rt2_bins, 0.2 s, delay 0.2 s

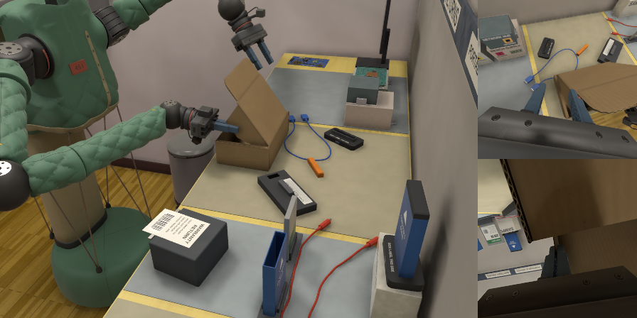R 806 -132 126, 99 9 -8, -9 100 0, 2. L 795 130 234, 61 -16 -78, -36 -93 -9, 44. Base. Camera 1277 -1110 711, -36 76 -54, 91 41 -4

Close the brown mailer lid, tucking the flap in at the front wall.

0 128 128 128 128 128 128 253 136 122 133 134 144 105 104 128 128 128
